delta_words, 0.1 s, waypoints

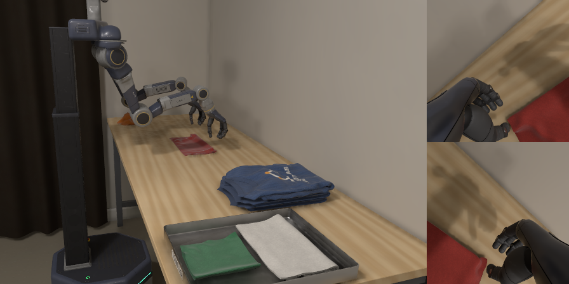R 19 489 1862, -12 99 -5, 91 13 39, 28, tips 15 25 124, 21 68 125, 4 69 125, -13 69 122, -27 71 109. L -87 488 2134, -13 99 -4, -94 -14 -31, 31, tips 15 -24 124, 21 -70 125, 4 -70 125, -12 -70 122, -27 -73 109. Base. Camera 577, 1 27 96, 100 -2 0

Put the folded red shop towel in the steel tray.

R left 3 away 6 tipaway 1 ccw 5 tipright 1 open 16t500491500i500509500m500509500r500507500l500509500 L left 7 up 4 near 6 cw 4 tipright 1 open 21t500512500i500488500m500490500r500493500l500489500 B500500500
